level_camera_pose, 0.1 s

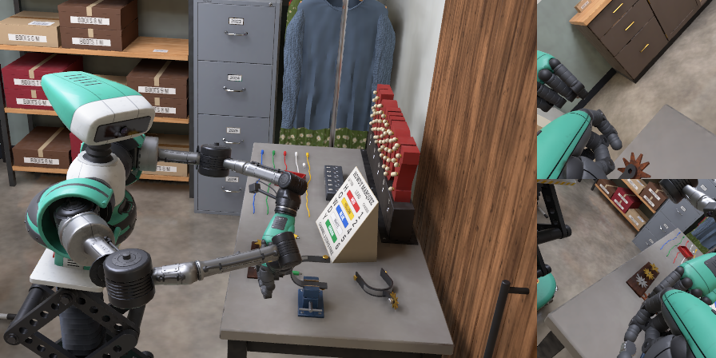R 32 886 1257, -1 100 7, -23 -7 97, 4, tips 18 33 106, 18 59 108, 7 45 64, -11 42 57, -22 41 52. L 47 909 1415, -2 100 -3, 32 3 95, 30, tips 16 -16 107, 16 -78 107, 6 -44 75, -10 -40 66, -22 -39 60. Base. Camera 1033, 2 42 91, 100 -5 0
R508722564499600507477493597004t500500500i500500500m500500500r500500500l500500500 L512727604498600497532503595030t500500500i500500500m500500500r500500500l500500500 B500500500

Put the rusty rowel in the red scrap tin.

R508722563499600507481493598000t500502499i501495498r501500499l501499500 L512728602498600497534504594030t500501500i499500500m500501499r500500499
